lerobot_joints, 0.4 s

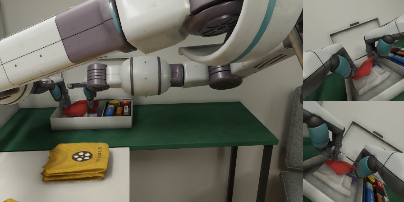R joints 73 -1 -76 69 -5 -78 87, 835 218 76, 37 -2 -93, 91 -22 36, 0, tips 21 49 154, 25 68 156, 9 56 78. L joints 76 50 -74 66 133 -31 -53, 868 314 83, 16 -42 -89, -80 47 -37, 0, tips 21 -49 154, 25 -67 156, 9 -55 84. Torso joints 516. Base. Camera -345 500 519, 84 -41 -35, -44 -90 -1
{"right_j1.pos": 73.3, "right_j2.pos": -1.3, "right_j3.pos": -76.3, "right_j4.pos": 69.3, "right_j5.pos": -4.9, "right_j6.pos": -78.4, "right_j7.pos": 87.1, "right_grip.pos": 0, "right_thumb_x.pos": 21.2, "right_thumb_y.pos": 49.2, "right_thumb_z.pos": 154.4, "right_index_x.pos": 25.1, "right_index_y.pos": 68.0, "right_index_z.pos": 155.9, "right_middle_x.pos": 8.9, "right_middle_y.pos": 55.7, "right_middle_z.pos": 78.3, "left_j1.pos": 76.3, "left_j2.pos": 49.9, "left_j3.pos": -73.6, "left_j4.pos": 65.9, "left_j5.pos": 133.0, "left_j6.pos": -31.0, "left_j7.pos": -52.6, "left_grip.pos": 0, "left_thumb_x.pos": 20.7, "left_thumb_y.pos": -48.6, "left_thumb_z.pos": 153.6, "left_index_x.pos": 24.6, "left_index_y.pos": -66.8, "left_index_z.pos": 155.5, "left_middle_x.pos": 8.8, "left_middle_y.pos": -55.0, "left_middle_z.pos": 84.5, "t1.pos": 516.0, "forward.pos": 0.0, "left.pos": 0.0, "turn_left.pos": 0.0}

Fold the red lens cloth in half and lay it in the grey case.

{"right_j1.pos": 72.4, "right_j2.pos": -1.6, "right_j3.pos": -76.9, "right_j4.pos": 69.9, "right_j5.pos": -5.8, "right_j6.pos": -79.2, "right_j7.pos": 87.9, "right_grip.pos": 0, "right_thumb_x.pos": 22.0, "right_thumb_y.pos": 61.4, "right_thumb_z.pos": 150.5, "right_index_x.pos": 26.8, "right_index_y.pos": 55.8, "right_index_z.pos": 152.0, "right_middle_x.pos": 8.9, "right_middle_y.pos": 55.5, "right_middle_z.pos": 78.9, "left_j1.pos": 74.7, "left_j2.pos": 51.5, "left_j3.pos": -73.9, "left_j4.pos": 67.9, "left_j5.pos": 135.0, "left_j6.pos": -29.7, "left_j7.pos": -54.7, "left_grip.pos": 0, "left_thumb_x.pos": 21.7, "left_thumb_y.pos": -54.8, "left_thumb_z.pos": 151.8, "left_index_x.pos": 25.9, "left_index_y.pos": -57.6, "left_index_z.pos": 152.6, "left_middle_x.pos": 8.8, "left_middle_y.pos": -54.6, "left_middle_z.pos": 84.1, "t1.pos": 515.7, "forward.pos": -0.1, "left.pos": 0.1, "turn_left.pos": 0.0}
